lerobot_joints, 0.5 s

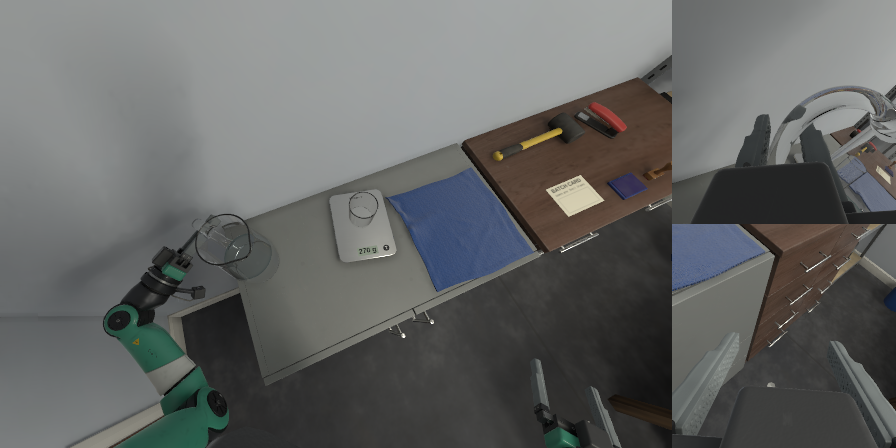R joints 60 -6 134 -146 83 134, 293 -441 988, 78 -25 -57, -16 -96 21, 80. L joints 62 -8 111 -94 74 146, 344 357 1024, 98 -18 0, -13 -72 68, 25. Torso joints 314. Base. Head 20 69. Camera 252 19 1525, 34 12 -93, 34 -94 0
{"right_j1.pos": 60.1, "right_j2.pos": -5.8, "right_j3.pos": 134.5, "right_j4.pos": -146.2, "right_j5.pos": 82.9, "right_j6.pos": 133.6, "right_grip.pos": 100, "left_j1.pos": 62.5, "left_j2.pos": -7.9, "left_j3.pos": 110.7, "left_j4.pos": -93.8, "left_j5.pos": 73.5, "left_j6.pos": 146.2, "left_grip.pos": 31, "t1.pos": 314.1, "forward.pos": 0.0, "left.pos": 0.0, "turn_left.pos": 0.0, "pan.pos": 20.2, "tilt.pos": 68.7}

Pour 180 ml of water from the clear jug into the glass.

{"right_j1.pos": 59.9, "right_j2.pos": -5.5, "right_j3.pos": 134.2, "right_j4.pos": -146.2, "right_j5.pos": 82.7, "right_j6.pos": 133.6, "right_grip.pos": 100, "left_j1.pos": 62.0, "left_j2.pos": -8.0, "left_j3.pos": 111.1, "left_j4.pos": -94.0, "left_j5.pos": 73.1, "left_j6.pos": 148.9, "left_grip.pos": 0, "t1.pos": 314.6, "forward.pos": 1.8, "left.pos": -4.2, "turn_left.pos": 0.4, "pan.pos": 20.1, "tilt.pos": 68.7}
